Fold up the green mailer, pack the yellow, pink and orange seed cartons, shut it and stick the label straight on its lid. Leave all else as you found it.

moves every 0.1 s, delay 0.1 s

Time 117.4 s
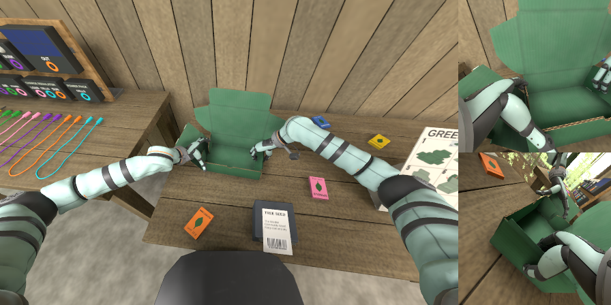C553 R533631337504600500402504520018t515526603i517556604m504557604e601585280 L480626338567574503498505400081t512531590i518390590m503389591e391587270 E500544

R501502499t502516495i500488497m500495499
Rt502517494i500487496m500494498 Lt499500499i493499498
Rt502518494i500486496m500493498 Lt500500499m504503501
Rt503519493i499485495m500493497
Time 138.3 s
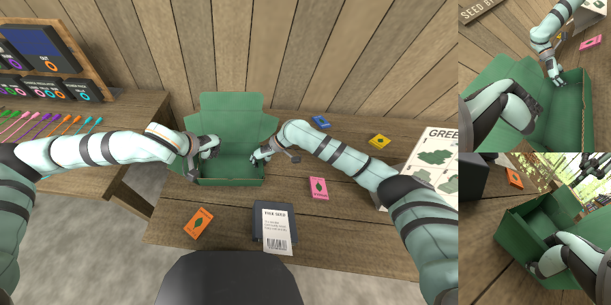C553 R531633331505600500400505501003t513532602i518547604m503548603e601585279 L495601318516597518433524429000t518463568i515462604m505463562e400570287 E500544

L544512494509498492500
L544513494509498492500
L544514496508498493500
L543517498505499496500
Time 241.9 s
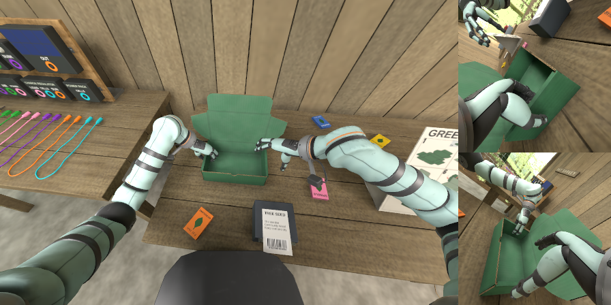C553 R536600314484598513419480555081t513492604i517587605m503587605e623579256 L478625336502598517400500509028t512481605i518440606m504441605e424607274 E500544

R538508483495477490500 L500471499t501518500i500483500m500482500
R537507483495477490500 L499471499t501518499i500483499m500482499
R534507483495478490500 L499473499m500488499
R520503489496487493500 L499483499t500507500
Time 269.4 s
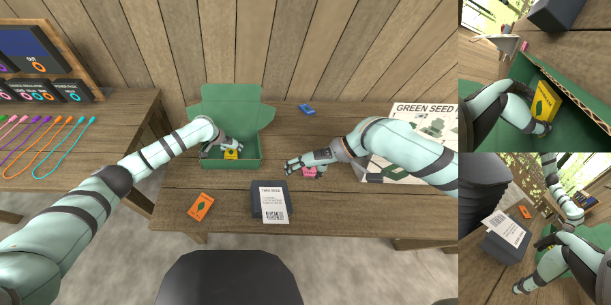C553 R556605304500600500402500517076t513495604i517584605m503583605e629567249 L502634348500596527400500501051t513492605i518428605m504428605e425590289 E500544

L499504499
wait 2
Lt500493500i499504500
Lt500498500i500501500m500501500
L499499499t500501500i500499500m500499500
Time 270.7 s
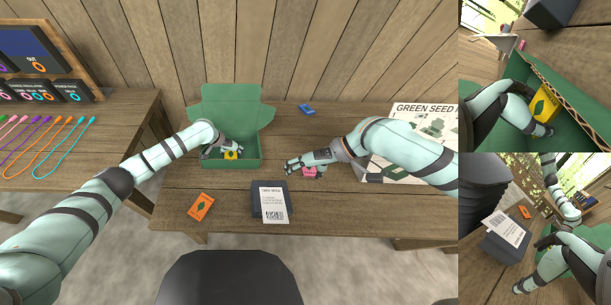C553 R556605304500600500402500517076t513495604i517584605m503583605e629568250 L502636348500596527400500501067t513501605i518421605m504421605e426591288 E500544

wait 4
L498498499
hold
L499499499
hold
hold
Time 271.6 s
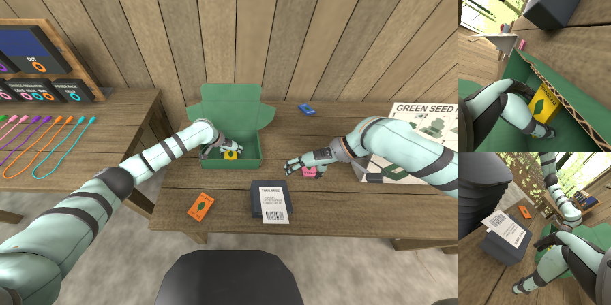C553 R556605304500600500402500517076t513495604i517584605m503583605e629568250 L502636348500596527400500501067t513501605i518421605m504421605e426591288 E500544

R500498496500494500500 L499479499
R501498494500490500500 L499459499
R501498496500493500500 L499454498
L498455498e496483509
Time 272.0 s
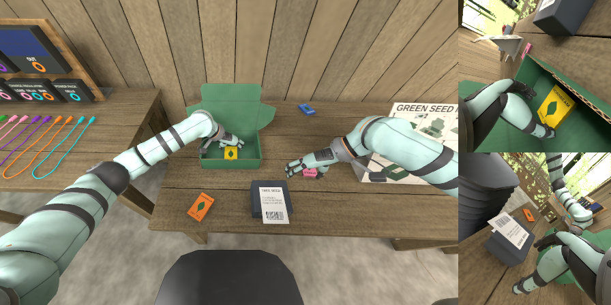C553 R557605303500600500400500508076t513495604i517584605m503583605e629568250 L502623348500596528400500501067t513501605i518421605m504421605e423585291 E500544

L493457495e491483506
L485461489499501500500
L473473479496502500500
L462486472494503500500
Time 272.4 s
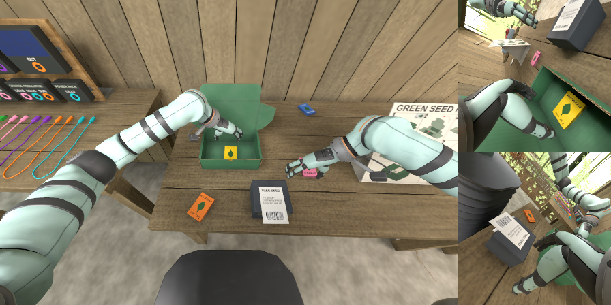C553 R557605303500600500400500507076t513495604i517584605m503583605e629568250 L497608344500596527400500502067t513501605i518421605m504421605e418580293 E500544

L457493469493503500500
L456497467493504501500
L457499467493504501500
L457499468493503501500
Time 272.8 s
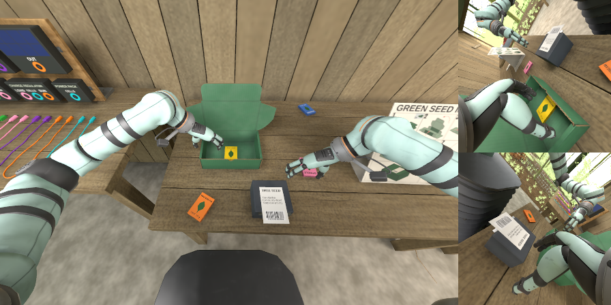C553 R557605303500600500400500507076t513495604i517584605m503583605e629568250 L479605330501598518400499507067t513501605i518421605m504421605e401577285 E500544

L456499468494503501500
L456499467494504500500
L457499467493504500500
L457499467493503501500
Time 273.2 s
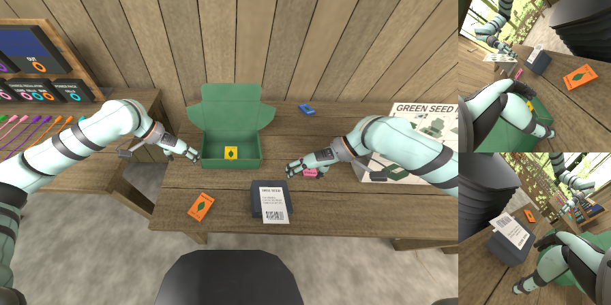C553 R557605303500600500400500507076t513495604i517584605m503583605e629568250 L458605314501600508401500513067t513501605i518421605m504421605e381571268 E500544

L457499468493503501500e474486464
L460499470493503501500
L475499481
L492499493498501500500
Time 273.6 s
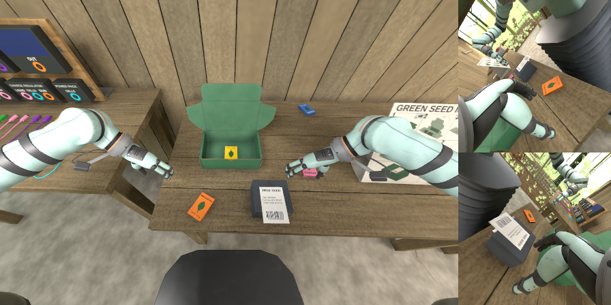C553 R557605303500600500400500507076t513495604i517584605m503583605e629568250 L443605303500600501401500516067t513501605i518421605m504421605e373566257 E500544

L499500499
hold
L503499498500501500500t500503500i500496500m500496500
L518499492500506500500t500504500i500495500m500495500
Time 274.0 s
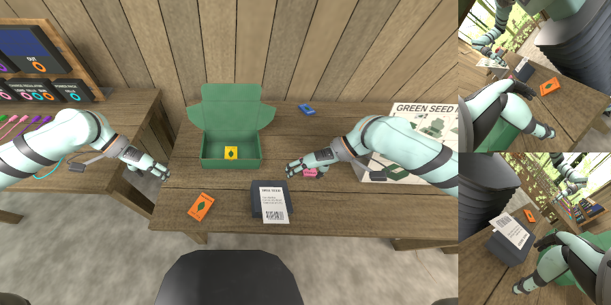C553 R557605303500600500400500507076t513495604i517584605m503583605e629568250 L442605302500600500401500517067t513501605i518421605m504421605e372565255 E500544

L534500486500511500500m500496500
L542500485500513500500i500499500
L543500485500513500500
L543501484500513500500
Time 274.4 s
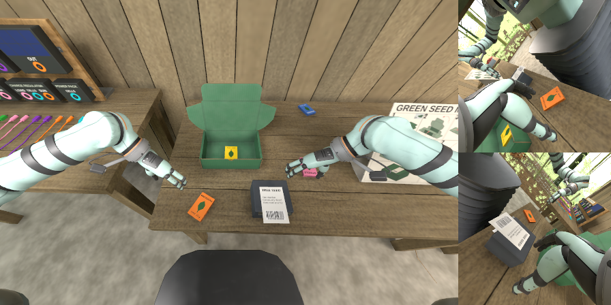C553 R557605303500600500400500507076t513495604i517584605m503583605e629568250 L457606297500600500406500533076t513505605i518416605m504417605e377569263 E500544

L541505484500513500500
L534516487500511499500
L524528490500507499500
L512537494500503499500
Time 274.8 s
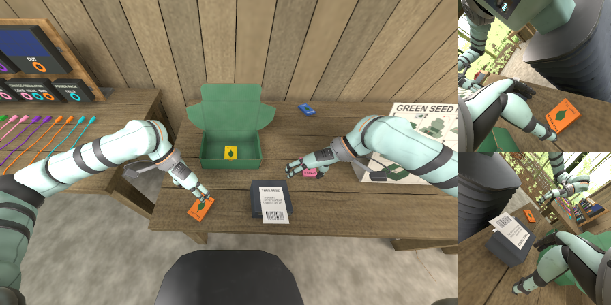C553 R557605303500600500400500507076t513495604i517584605m503583605e629568250 L473611291499600499413500550076t513505605i518417605m504416605e389577275 E500544

L503538497
L499523498e504518491
L499507499501500500500
hold
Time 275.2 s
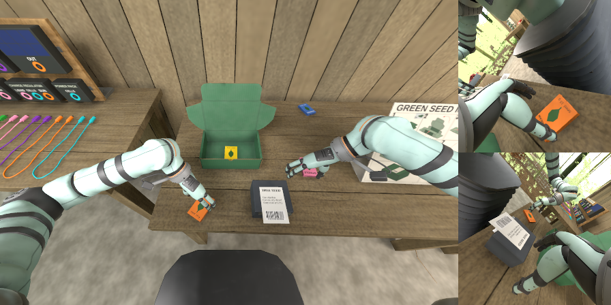C553 R557605303500600500400500507076t513495604i517584605m503583605e629568250 L476624290500600500414500551076t513505605i518417605m504416605e393587272 E500544

hold
L499509499t500498500i500502500m500502500
L499519499500501500500t500492501i500505501m500503500
L499519499t500499500i500501500m500502500
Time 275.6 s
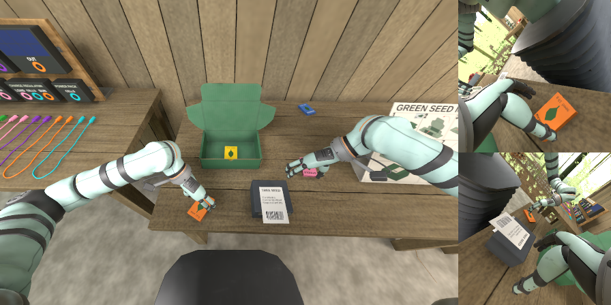C553 R557605303500600500400500507076t513495604i517584605m503583605e629568250 L475628290500600500414500551074t513504605i518418606m504417605e393588272 E500544

L499516499t500490501i500506501m500504500
L500514499t500503499i500499499m500499500
L500513499m500499500
L499507499
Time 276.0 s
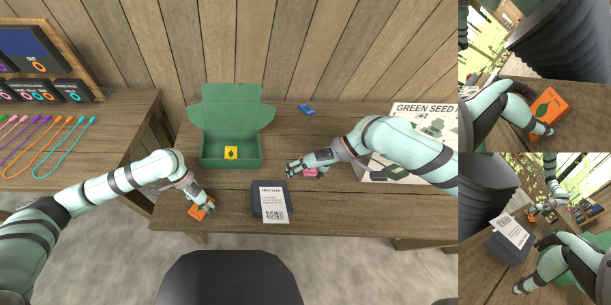C553 R557605303500600500400500507076t513495604i517584605m503583605e629568250 L476636290500600500414500552066t513499605i518421606m504419605e394593269 E500544

Li500498500
Lt500501500
hold
Lt500496500i500503500m500502500
Lt500495500i500505500m500505500
Lt500495500
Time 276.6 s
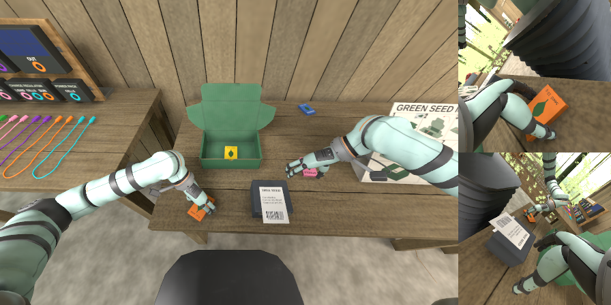C553 R557605303500600500400500507076t513495604i517584605m503583605e629568250 L475637290500600500414500552069t513501604i518420605m504419605e394594269 E500544

Lt500495500i500504500m500505500
Lt500495500i500505500m500505500
Lt500495500m500505500
Lt500495500i500504500m500505500
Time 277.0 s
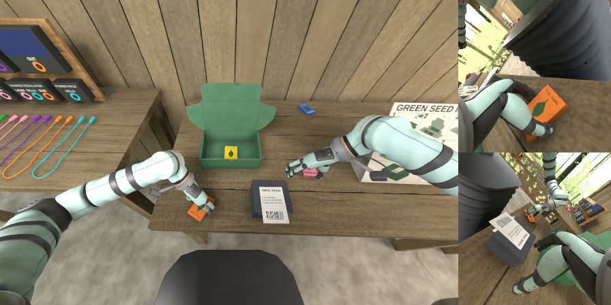C553 R557605303500600500400500507076t513495604i517584605m503583605e629568250 L475637290500600500414500552057t513496604i518426605m504425605e394594269 E500544

Lt500495500i500505500m500505500
Lt499500500m500501500
Lt500497500i500501500
Lt500492500i500503500m500501500
Lt501490500m500502500
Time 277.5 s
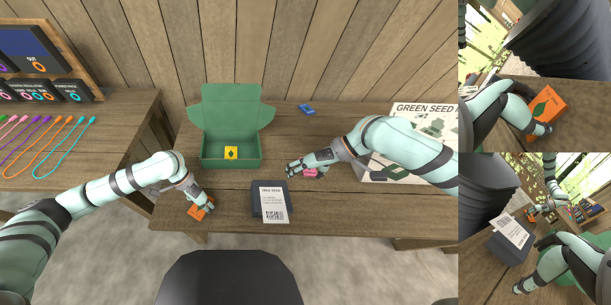C553 R557605303500600500400500507076t513495604i517584605m503583605e629568250 L475637290500600500414500552053t513494604i518428605m504428606e394594269 E500544

Lt501490500i500505500m500503500
Lm500504499
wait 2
L500487499
L500474499
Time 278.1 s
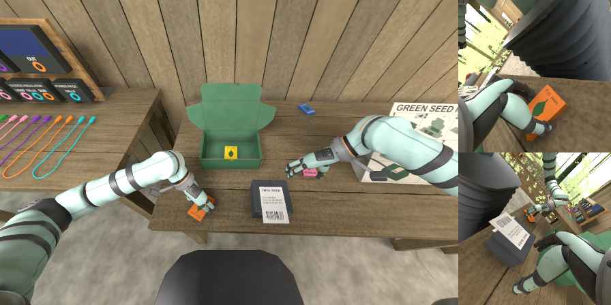C553 R557605303500600500400500507076t513495604i517584605m503583605e629568250 L475637290500600500414500552051t513492605i518428605m504428605e394594269 E500544

L499463499
L499454500e495477513
L496450501
L489452502500498500500
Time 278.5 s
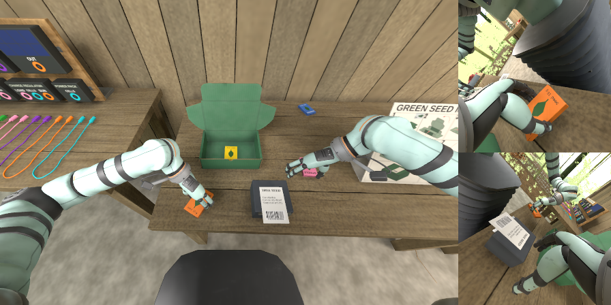C553 R557605303500600500400500507076t513495604i517584605m503583605e629568250 L475622290500600500414500552051t513493605i518428605m504428605e392585273 E500544

L476465507500488500500
L462479513499477499500
L453490515499473499500
L451496516500473500500
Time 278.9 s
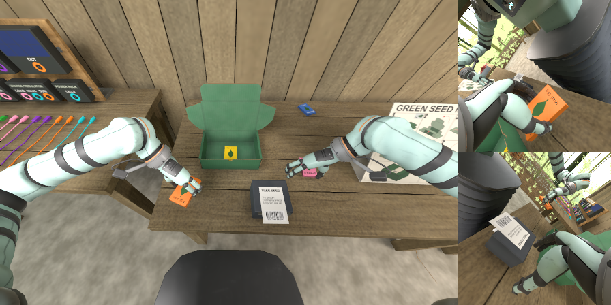C553 R557605303500600500400500507076t513495604i517584605m503583605e629568250 L465606294500600500406500535051t513493605i518428605m504428605e382573269 E500544

L451498516500474501500
R500499499 L454498515500476501500e481483464
L473498509500485501500e490489480
L492498502e497496495
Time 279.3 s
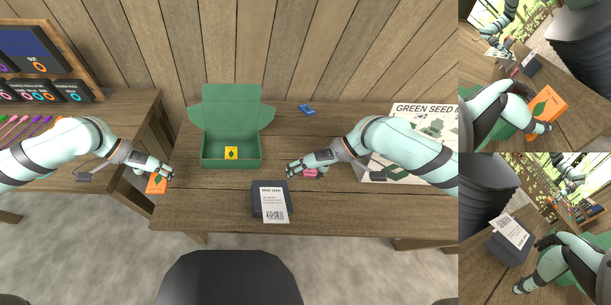C553 R557605303500600500400500507076t513495604i517584605m503583605e629568251 L443605302500600500400500493051t513493605i518428605m504428605e370563250 E500544

L499499500
hold
R502498501
R514499514
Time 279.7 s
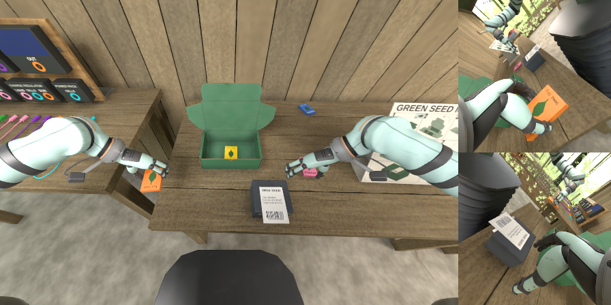C553 R557605303500600500400500507076t513495604i517584605m503583605e629568250 L442605302500600500400500491051t513493605i518428605m504428605e369562249 E500544

R527500528
R532501533500501500500
R533500534
R533500535 Lt499492500
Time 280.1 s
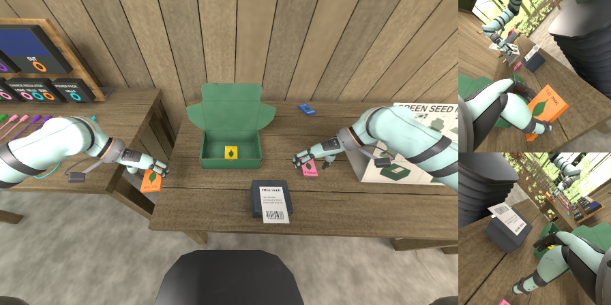C553 R567605314500600500400500508076t513495604i517584605m503583605e628568253 L442605302500600500400500491051t513493605i518428605m504428605e370562250 E500544

R531503533 L500498499
R527515528
R521528521
R511538511
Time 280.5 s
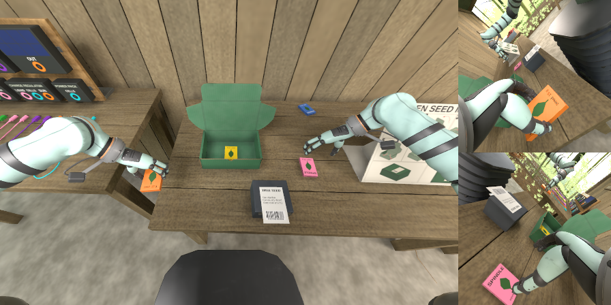C553 R582611329499600500400499508076t513495604i517584605m503583605e623572261 L442605302500600500400500491052t512493605i518429605m504428605e369562250 E500544

R503541503
R500526500
hold
R500499498
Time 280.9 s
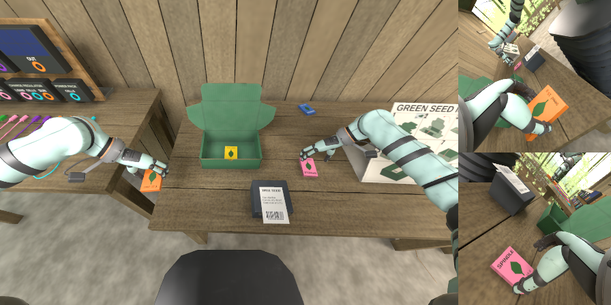C553 R583624331500600500400500508076t513495604i517583605m503583605e620578261 L442605302500600500400499491052t512493605i518429605m504428605e369562249 E500544

hold
R500498499500501500500 Lt501491499m500503500
hold
R500504499t500503500i500499500m500499500
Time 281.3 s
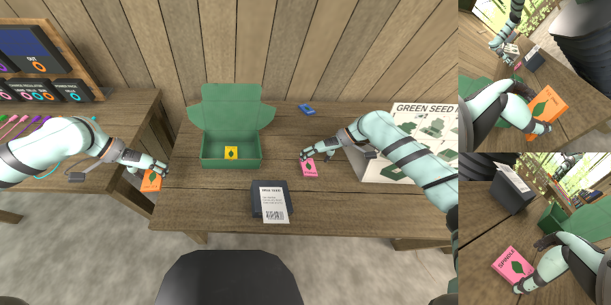C553 R583624331500600500400500509076t513495604i517583605m503583605e621578261 L442605302500600500400500491051t512493605i518429605m504428605e369562250 E500544

R500515499t500509501i500495501m500496500
R499520499t500504500i500499500m500498500
R500517499t500499500i500499500
R500515499
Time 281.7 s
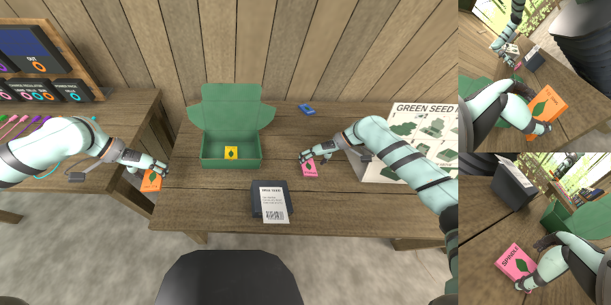C553 R583630331500600500400500509068t513501605i517581606m503581605e619581261 L442605302500600500400500491051t513492604i518429605m504428605e369562250 E500544

R500514499
R500510499
R500503499
hold
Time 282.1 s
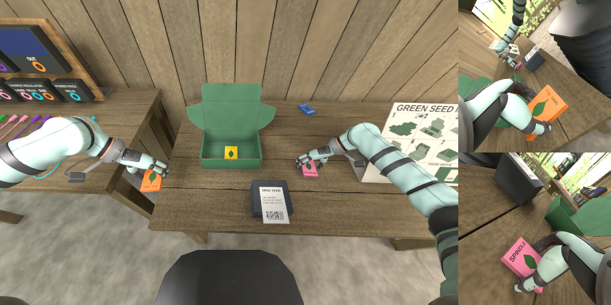C553 R583637331500600500400500509072t513497604i517581606m503581605e617585261 L442605302500600500400500491051t513492604i518429605m504428605e369562250 E500544

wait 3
R500498499
hold
hold
Rt500503500i500499499m500497500
Rt500505500i500496499m500494500
Rt500505500i500496500
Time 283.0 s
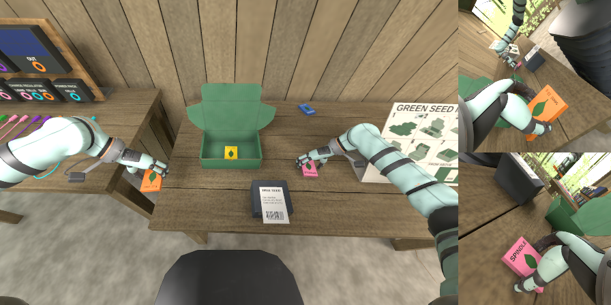C553 R583637331500600500400500509069t513498604i517580605m503580605e618585261 L442605302500600500400500491051t513492604i518429605m504428605e369562250 E500544

Rt500505500i500494500m500495500
Rt500505500i500493500m500495500
Rt500505500m500495500
Rt500505500i500494500m500495500
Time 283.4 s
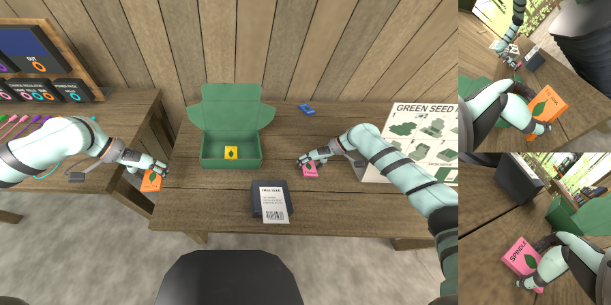C553 R583637331500600500400500509055t513505604i517572605m503572605e618585261 L442605302500600500400500491051t513492604i518429605m504428605e369562250 E500544

Rt499500500i500494500m500495500 Lt502492500
Rt500503500i500498500m500499500
Rt500508500i500497500
Rt501511500i500497500
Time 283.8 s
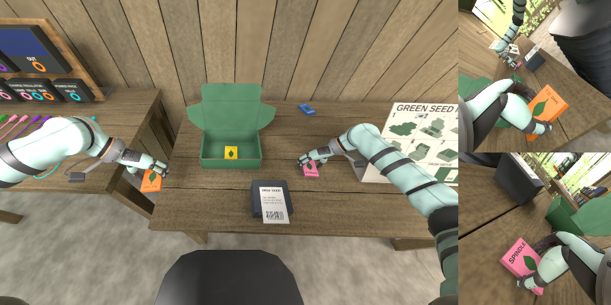C553 R583637331500600500400500509053t513505604i517570605m503571605e618585261 L442605302500600500400500491051t514493605i518429605m504428605e369562250 E500544

Rt501511500i500495500m500498500
Ri500494500m500496500
Rt500508500
Lt499492500
R500496499
R500487499
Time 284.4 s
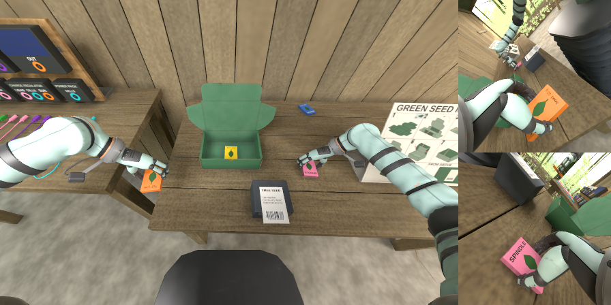C553 R583637331500600500400500509052t513506605i517570605m503571605e618584261 L442605302500600500400500491052t514493605i518429605m504428605e369562250 E500544

R500476499
R500465499
R499456499
R497452499
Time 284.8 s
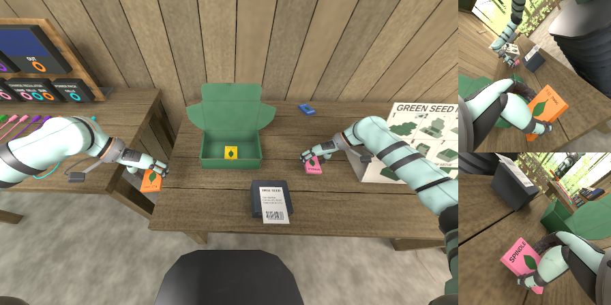C553 R583627331500600500400500509052t513506605i517570605m503571605e620580261 L442605302500600500400500491052t513493605i518429605m504428605e369562250 E500544

R492453501
R478463503500499500500
R463475505
R455487507500498501500
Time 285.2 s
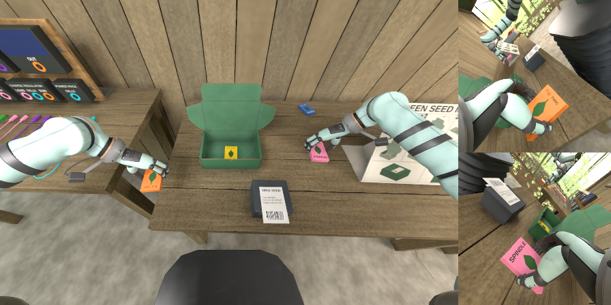C553 R576607333501600500400501509052t513506605i517570605m503571605e621570266 L442605302500600500400499491052t513493605i518429605m504428605e369562250 E500544

R452494508500498501500
R451497508
R451497507500499500500
R452497507
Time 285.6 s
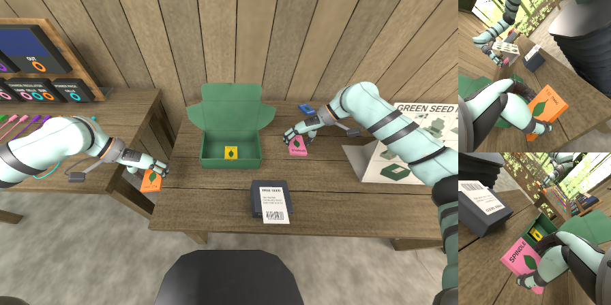C553 R558605336500600500400500507052t513506605i517570605m503571605e614572274 L442605302500600500400499491052t513493605i518429605m504428605e370562249 E500544

R455497506501499501500
R472497503
R492498500
hold
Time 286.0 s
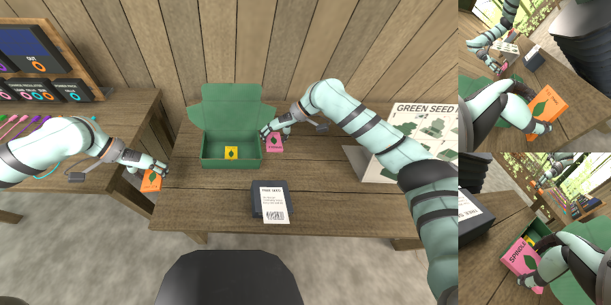C553 R540605339500600500400500505052t513506605i517570605m503571605e605574282 L442605302500600500400500491052t513493605i518429605m504428605e370562249 E500544

hold
Rt501509500
hold
hold
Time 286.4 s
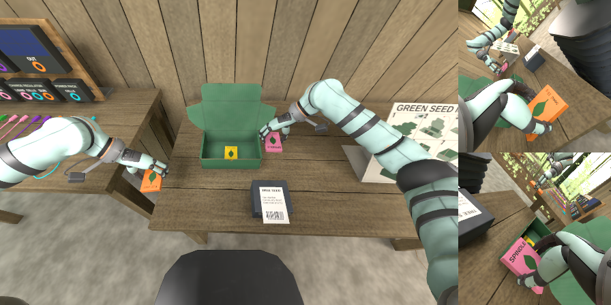C553 R540605339500600500400500505052t513506605i517570605m503571605e605574282 L442605302500600500400500491052t513493605i518429605m504428605e369562249 E500544

R501499499
hold
hold
hold
R481499504500499500500
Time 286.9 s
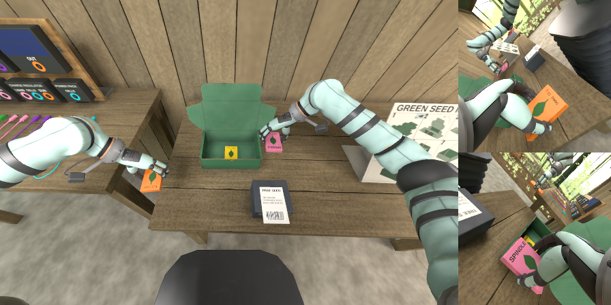C553 R540605339500600500400500505052t513506605i517570605m503571605e605574282 L442605302500600500400500491052t513493605i518429605m504428605e370562249 E500544

R462500509
R455500510500499500500
R455500510500498500500
R455499510
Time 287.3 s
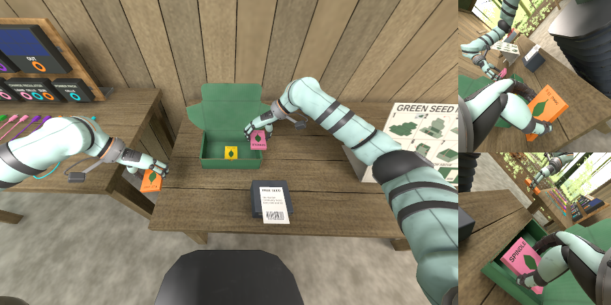C553 R524606343500600499400500503052t513506605i517570605m503571605e595574289 L442605302500600500400500491052t513493605i518429605m504428605e370562249 E500544

R457501509501499500500
R462510508
R469519506
R481528503501499501500
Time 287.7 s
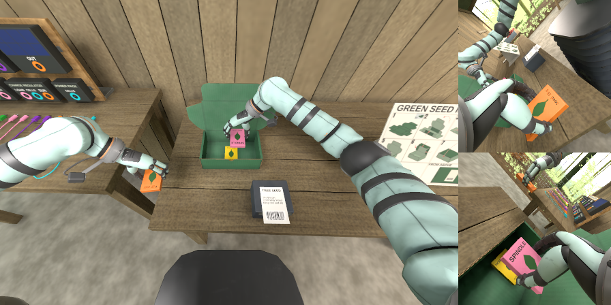C553 R506609347501600499400501501052t513506605i517570605m503571605e579574296 L442605302500600500400500491052t513493605i518429605m504428605e370562249 E500544

R493534501
R500536500
R501534499
R501524498
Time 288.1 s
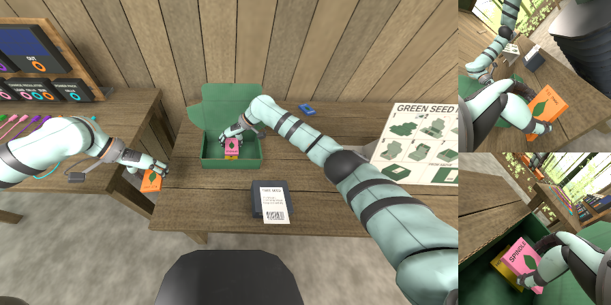C553 R502627348500600500400500500052t513506605i517570605m503571605e571583294 L442605302500600500400500491052t513493605i518429605m504428605e370562249 E500544

R501513498
R500508499
R501507499
R501504499
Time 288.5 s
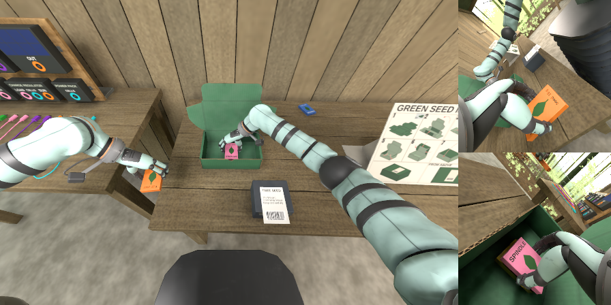C553 R502632348500600500400500500052t513506605i517570605m503571605e570585293 L442605302500600500400500491052t513493605i518429605m504428605e370562249 E500544

R501500499
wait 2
Rt500505500i500497500m500499500
Rt499500500i500500501m500499500
Rt500499500i500501500m500501500
Rt500498500i500502500m500502500
Rt500498500i500502499m500503500
Rt500497500i500503500m500503500
Rt500493500i500508500m500508500
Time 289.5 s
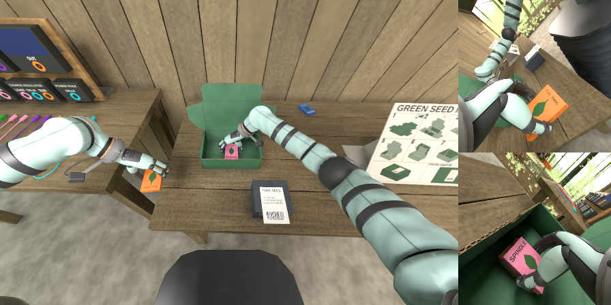C553 R503633348500600500400500501057t513504605i517573605m503573605e570586292 L442605302500600500400500491052t513493605i518429605m504428605e370562249 E500544

Rt500495500
hold
hold
hold
hold
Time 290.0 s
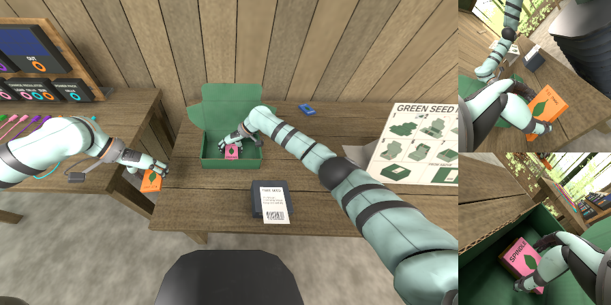C553 R502633348500600500400500501069t513498605i518580605m503580605e570586292 L442605302500600500400500491052t513493605i518429605m504428605e370562249 E500544

R501481499
R501463499
R501457498
R503458497
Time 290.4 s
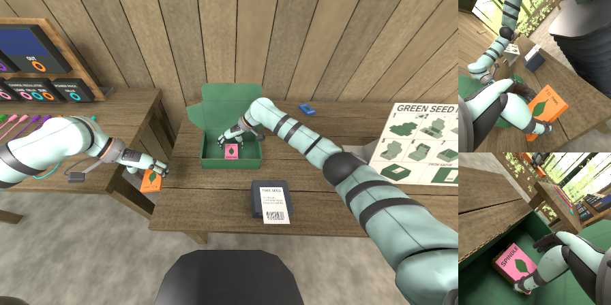C553 R503623348500600500400500501070t513498605i518580605m503580605e572583294 L442605302500600500400500491052t513493605i518429605m504428605e370562249 E500544

R509461493500501500500
R516466486
R527477477499502500500 Lt499492499
R535488471499503500500 L505498501
